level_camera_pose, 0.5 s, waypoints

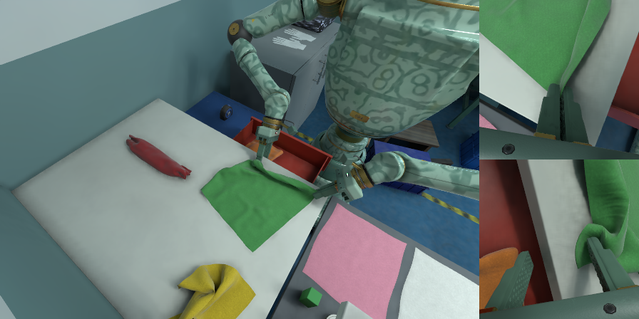R 107 630 486, -19 80 -56, -46 -58 -67, 61. L 267 595 325, -71 71 -3, 31 34 89, 2. Base. Camera 1405, 3 79 61, 100 -4 0
R527658371481580444454442433061 L567649331429571497531534589002 B500500500

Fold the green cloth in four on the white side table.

R521658379480580443454442433057 L567649331429571497531534589003
